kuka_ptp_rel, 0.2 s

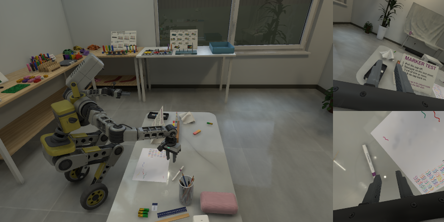R joints 64 96 -75 74 96 -80 144, 298 -643 91, -1 0 -100, -24 97 1, 33. L joints 45 58 -55 130 19 -27 59, 480 82 246, 74 -67 -12, -65 -75 15, 28. Torso joints 36. Base. Camera -296 -1297 919, 57 66 -49, 74 -67 -4

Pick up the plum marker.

R: PTP_REL {A1 -0.43, A2 -6.53, A3 0.44, A4 -14.06, A5 -0.12, A6 -0.04, A7 -7.90}
